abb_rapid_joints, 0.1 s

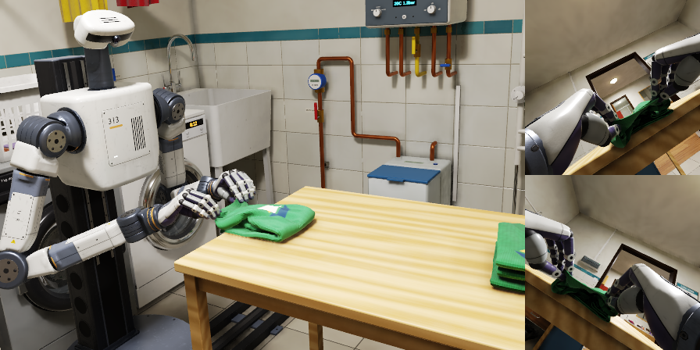R joints -7 25 -34 129 -76 -21 87, 472 -52 839, 87 36 -34, 31 13 94, 0, tips 13 42 124, 22 48 125, 4 51 125, -13 47 122, -27 49 109. L joints -15 13 -22 129 -50 -6 54, 472 60 838, 87 -35 -35, -32 13 -94, 0, tips 16 -35 123, 21 -47 124, 6 -47 126, -13 -47 121, -27 -49 109. Torso joints 542. Base. Camera 1324 -1048 1314, -55 78 -28, 83 56 -7
T_ROB_R: MoveAbsJ [-7.3,25.4,-34.0,128.8,-76.2,-20.7,86.9], vmax, fine, tool0;
T_ROB_R: g_MoveTo 0.0;
T_ROB_R: Set_thumb [13.2,42.5,124.4];
T_ROB_R: Set_index [21.7,47.8,124.9];
T_ROB_R: Set_middle [3.8,50.6,125.1];
T_ROB_R: Set_ring [-12.7,46.9,121.9];
T_ROB_R: Set_little [-27.1,48.6,109.0];
T_ROB_L: MoveAbsJ [-15.4,12.7,-22.2,129.4,-49.6,-6.0,53.7], vmax, fine, tool0;
T_ROB_L: g_MoveTo 0.0;
T_ROB_L: Set_thumb [15.5,-35.2,123.3];
T_ROB_L: Set_index [21.0,-46.6,124.3];
T_ROB_L: Set_middle [6.3,-47.0,125.6];
T_ROB_L: Set_ring [-12.7,-47.0,121.2];
T_ROB_L: Set_little [-27.2,-49.1,109.3];
Set_torso [542.4];
Set_base [0.0,0.0,0.0];

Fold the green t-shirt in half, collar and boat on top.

T_ROB_R: MoveAbsJ [-7.3,25.4,-34.0,128.9,-76.3,-20.6,87.0], vmax, fine, tool0;
T_ROB_R: Set_thumb [17.2,57.5,115.9];
T_ROB_R: Set_index [20.7,46.4,122.9];
T_ROB_R: Set_middle [4.3,53.6,123.6];
T_ROB_R: Set_ring [-13.2,58.4,122.9];
T_ROB_R: Set_little [-29.6,59.1,110.5];
T_ROB_L: Set_thumb [17.0,-50.2,117.3];
T_ROB_L: Set_index [20.0,-45.1,122.3];
T_ROB_L: Set_middle [4.3,-50.0,123.6];
T_ROB_L: Set_ring [-12.7,-55.0,122.2];
T_ROB_L: Set_little [-29.2,-57.6,110.3];
